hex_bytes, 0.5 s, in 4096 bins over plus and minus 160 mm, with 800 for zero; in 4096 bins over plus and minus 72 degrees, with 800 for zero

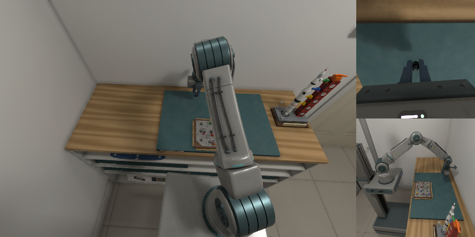R 106 675 651, -1 100 0, 100 1 3, 14. Base. Camera 756, 0 82 58, 100 0 0

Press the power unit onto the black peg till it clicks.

24EBB57F97F7805688FFF800800800
